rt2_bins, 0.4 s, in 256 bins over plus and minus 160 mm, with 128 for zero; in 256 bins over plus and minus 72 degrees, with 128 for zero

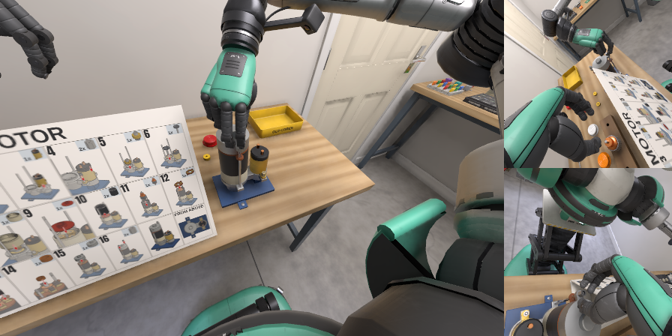R 383 -122 220, 0 0 -100, -81 59 0, 16, tips 15 32 124, 24 63 125, 6 62 124, -10 42 59, -22 41 54. L 496 163 328, 1 0 -100, -1 100 0, 36, tips 15 -21 124, 24 -73 125, 6 -72 125, -10 -40 66, -22 -39 59. Base. Camera 136 -33 423, 60 -30 -74, -39 -92 5

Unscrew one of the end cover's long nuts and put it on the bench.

0 127 126 128 128 128 42 215 128 128 128 128 127 128 128 128 129 128 127 129 129 127 131 128 128 128 128 128 128 157 128 128 128 128 128 128 128 128 128 128 128 128 128 128 128 128 128 128
